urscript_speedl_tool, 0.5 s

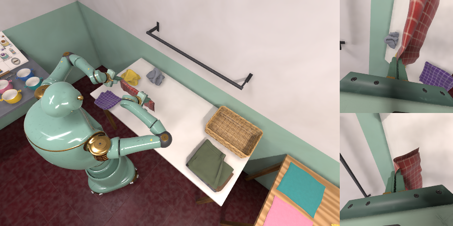R -91 929 653, 48 67 57, -43 74 -51, 2. L -309 932 832, 47 68 57, -43 74 -52, 2. Base. Camera 1288, 5 86 51, 100 -6 0

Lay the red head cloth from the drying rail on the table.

speedl(in_tool([0.000, 0.018, 0.083, -0.02, 0.00, 0.00]), a=5) # right
rq_move(255) # right
speedl(in_tool([0.000, 0.018, 0.083, -0.02, 0.00, -0.01]), a=5) # left
rq_move(255) # left
set_base([0.000, 0.000, 0.000])
